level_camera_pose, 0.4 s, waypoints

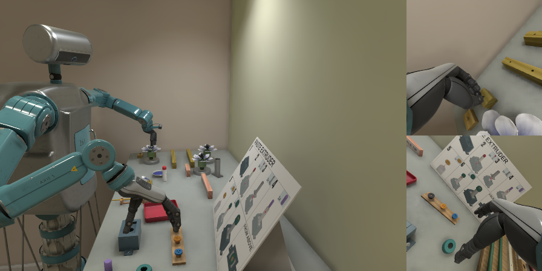R -126 364 574, 0 100 0, 99 0 17, 96, tips 15 -12 123, 21 106 124, 4 106 125. L -307 427 1550, 0 100 0, -2 0 -100, 13, tips 15 -32 124, 21 -59 126, 4 -60 125. Base. Camera 1356, 0 22 97, 100 -1 0
R469591393500600500599500517096t500500500i500500500m500500500 L423607638500600500498500400013t500500500i500500500m500500500 B500500500

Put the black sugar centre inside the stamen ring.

L423602638500600500498500400000t500495499i500503499m500501499
